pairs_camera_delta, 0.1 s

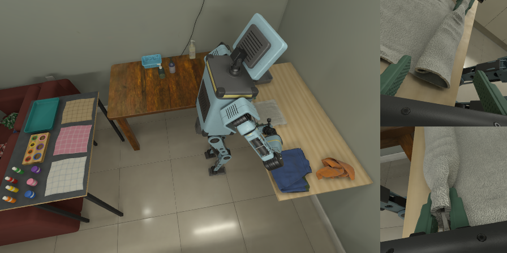R 566 -22 1647, -16 -38 91, 97 -21 8, 15. L 526 -246 1743, 15 99 -3, -91 13 -40, 90. Base. Camera 2207, -4 -55 -83

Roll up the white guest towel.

R: position x=+0 y=+0 z=+0 rotation rx=-0.2 ry=+0.0 rz=+0.1 grip=-7 | L: position x=+1 y=+7 z=-3 rotation rx=+1.1 ry=+4.7 rz=+0.2
